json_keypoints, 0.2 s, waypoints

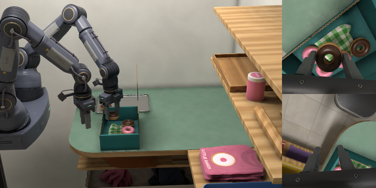R 387 -200 183, 0 0 -100, -50 87 0, 35. L 484 0 110, 0 0 -100, 66 75 0, 53. Base. Camera 605 -1617 1000, 1 90 -44, 100 -2 -2
{"right": {"points": [387.0, -200.2, 302.7, 400.7, -223.7, 182.6, 373.0, -175.8, 182.8]}, "left": {"points": [483.5, -0.1, 230.0, 508.1, 27.0, 110.0, 459.5, -27.7, 109.9]}, "base": [0.0, 0.0, 0.000]}

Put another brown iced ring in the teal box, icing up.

{"right": {"points": [386.8, -200.1, 302.8, 400.5, -223.7, 182.7, 372.8, -175.8, 182.9]}, "left": {"points": [482.9, -0.4, 210.8, 507.1, 26.2, 90.9, 459.4, -27.5, 90.8]}, "base": [0.1, -0.1, 0.000]}
